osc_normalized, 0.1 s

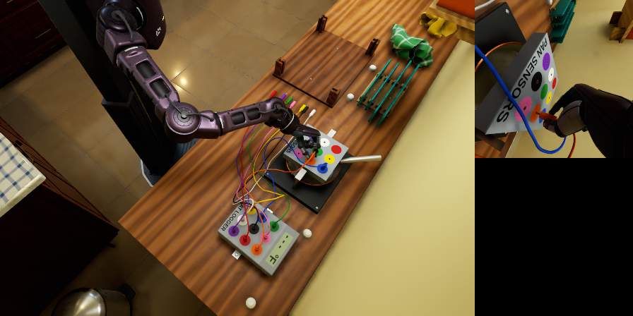R 648 -330 166, 35 -69 -64, 88 47 -4, 2, tips 14 30 104, 13 51 105, 6 37 55, -8 35 49, -19 35 44. Base. Camera 476 -764 942, -7 46 -89, 99 12 -2

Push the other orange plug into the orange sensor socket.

[-0.005, 0.003, -0.011, 0.000, 0.000, 0.000, 0.99, 0.000, 0.006, 0.000, 0.000, -0.006, 0.000, 0.000, 0.000, -0.007, 0.000, 0.007, -0.007, 0.000, 0.000, 0.000, 0.000, 0.000, 0.000]
